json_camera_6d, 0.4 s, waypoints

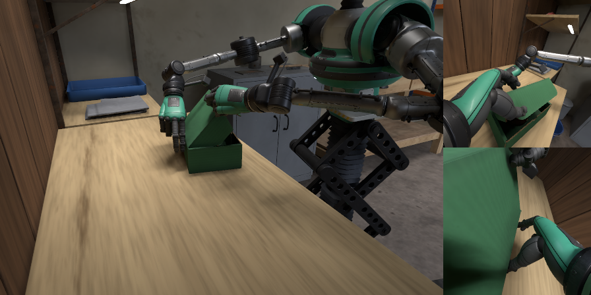R -127 -19 888, 0 93 37, 10 36 -93, 96, tips 13 -9 124, 24 102 126, 6 102 125, -10 40 66, -22 40 59. L 12 -118 816, -11 20 97, 96 29 5, 51, tips 15 -14 124, 24 -80 125, 6 -80 125, -10 -40 66, -21 -39 59. Base. Camera 1241, -1 -92 -40
{"right": {"position": [-0.127, -0.019, 0.888], "rotation": [0.995, -0.034, 0.099, 0.104, 0.365, -0.925], "gripper": 0.096, "thumb": [0.013, -0.009, 0.124], "index": [0.024, 0.102, 0.126], "middle": [0.006, 0.102, 0.125], "ring": [-0.010, 0.040, 0.066], "little": [-0.022, 0.040, 0.059]}, "left": {"position": [0.012, -0.118, 0.816], "rotation": [0.271, -0.937, 0.219, 0.956, 0.288, 0.050], "gripper": 0.051, "thumb": [0.015, -0.014, 0.124], "index": [0.024, -0.080, 0.125], "middle": [0.006, -0.080, 0.125], "ring": [-0.010, -0.040, 0.066], "little": [-0.021, -0.039, 0.059]}, "base": [0.000, 0.000, 0.000]}

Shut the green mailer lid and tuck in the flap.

{"right": {"position": [-0.124, -0.018, 0.888], "rotation": [0.995, -0.046, 0.094, 0.104, 0.363, -0.926], "gripper": 0.095, "thumb": [0.016, -0.008, 0.125], "index": [0.024, 0.102, 0.126], "middle": [0.006, 0.102, 0.126], "ring": [-0.010, 0.041, 0.065], "little": [-0.021, 0.039, 0.059]}, "left": {"position": [0.002, -0.096, 0.823], "rotation": [0.337, -0.909, 0.244, 0.929, 0.364, 0.074], "gripper": 0.051, "thumb": [0.014, -0.014, 0.124], "index": [0.024, -0.080, 0.125], "middle": [0.007, -0.079, 0.125], "ring": [-0.010, -0.040, 0.065], "little": [-0.021, -0.039, 0.059]}, "base": [0.000, 0.000, 0.000]}
